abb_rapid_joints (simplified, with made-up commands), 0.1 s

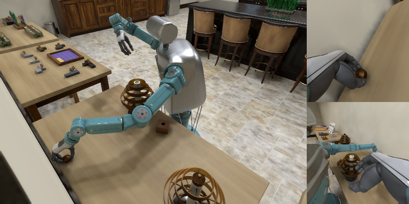R joints 128 37 -74 104 141 -70 18, 371 -20 1103, -54 19 -82, 34 94 0, 46, tips 15 16 125, 21 77 126, 4 77 126. L joints 81 48 -46 50 57 -59 6, 707 518 777, 0 1 -100, -98 -21 0, 32, tips 15 -23 124, 22 -70 125, 4 -70 125. Torso joints 140. Base. Camera 334 1095 1542, -8 -79 -61, -100 10 1
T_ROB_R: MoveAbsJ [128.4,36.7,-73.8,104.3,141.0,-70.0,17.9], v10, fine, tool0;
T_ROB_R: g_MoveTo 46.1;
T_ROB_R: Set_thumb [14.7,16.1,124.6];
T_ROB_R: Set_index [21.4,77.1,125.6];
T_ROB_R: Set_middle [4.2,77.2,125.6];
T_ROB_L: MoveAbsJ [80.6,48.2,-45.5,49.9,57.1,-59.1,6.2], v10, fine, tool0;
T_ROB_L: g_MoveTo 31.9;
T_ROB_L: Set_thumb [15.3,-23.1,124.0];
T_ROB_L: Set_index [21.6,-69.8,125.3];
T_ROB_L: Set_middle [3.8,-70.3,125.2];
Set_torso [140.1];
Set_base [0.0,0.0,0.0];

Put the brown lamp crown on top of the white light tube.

T_ROB_R: g_MoveTo 46.6;
T_ROB_R: Set_thumb [14.8,15.9,124.6];
T_ROB_R: Set_index [21.3,77.2,125.6];
T_ROB_R: Set_middle [4.2,77.3,125.6];
T_ROB_L: MoveAbsJ [81.8,50.0,-45.6,55.2,54.5,-63.5,12.7], v300, fine, tool0;
T_ROB_L: g_MoveTo 16.8;
T_ROB_L: Set_thumb [16.2,-42.7,119.2];
T_ROB_L: Set_index [20.4,-56.0,121.3];
T_ROB_L: Set_middle [4.0,-62.5,122.3];
Set_base [0.0,0.1,0.0];
